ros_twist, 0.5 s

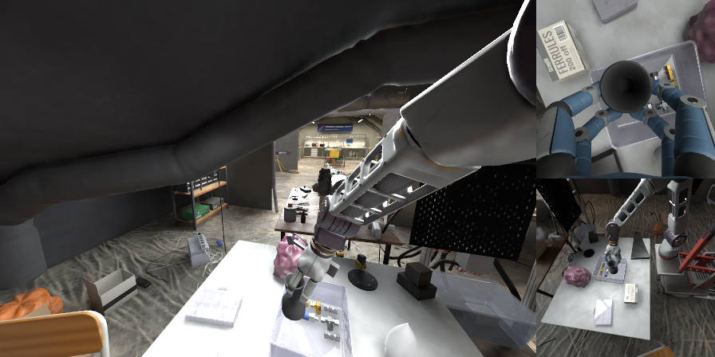R 760 226 933, 11 31 -94, 94 -33 1, 45, tips 18 -30 147, 18 32 147, -18 12 142, -18 -12 142. Base. Camera 332 212 1336, 95 23 -21, 24 -97 0

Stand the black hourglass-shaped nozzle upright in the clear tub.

twist: {linear: {x: 0.007, y: 0.001, z: -0.193}, angular: {x: 0.00, y: 0.00, z: 0.00}}
gripper: {position: 0.031}
thumb: {thumb_x: 0.000, thumb_y: -0.011, thumb_z: 0.003}
index: {index_x: 0.000, index_y: 0.012, index_z: 0.004}
middle: {middle_x: 0.000, middle_y: 0.012, middle_z: 0.002}
ring: {ring_x: 0.000, ring_y: -0.012, ring_z: 0.002}
cmd_vel: {linear: {x: 0.000, y: 0.000}, angular: {z: 0.000}}
